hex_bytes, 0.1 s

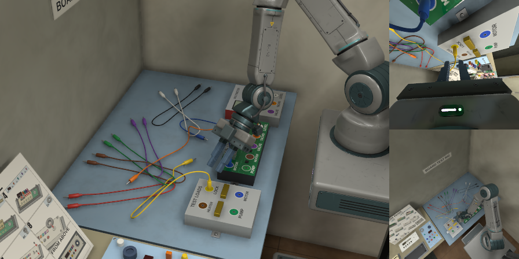R 71 899 1078, -51 72 -48, 70 2 -72, 22. Base. Camera 1008, 1 58 81, 100 -1 0

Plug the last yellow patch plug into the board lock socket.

7EA7DE7C47E48F780CCDC800800800
